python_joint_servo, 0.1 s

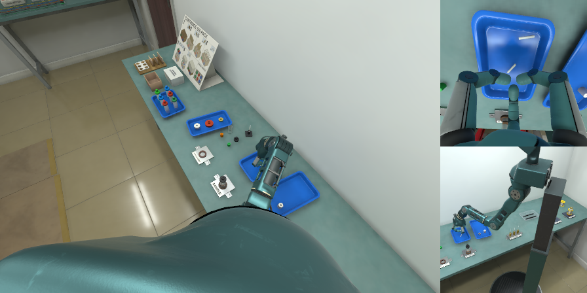R joints 7 20 81 22 -68 145, 554 -18 47, -1 0 -100, -90 -44 0, 12, tips 0 -14 137, 12 7 137, -13 7 137. Torso joints 735. Base. Camera 96 24 816, 51 19 -84, 34 -94 0
arm.servo_j([0.121, 0.357, 1.410, 0.389, -1.188, 2.533])
arm.gripper.move(0.012)
arm.move_thumb(0.000, -0.014, 0.137)
arm.move_index(0.012, 0.007, 0.137)
arm.move_middle(-0.013, 0.007, 0.137)
torso.move(0.735)
base.move(0.000, 0.000, 0.000)

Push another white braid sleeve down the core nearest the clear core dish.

arm.servo_j([0.110, 0.341, 1.414, 0.336, -1.134, 2.613])
arm.move_middle(-0.013, 0.008, 0.137)
base.move(0.000, 0.000, 0.001)
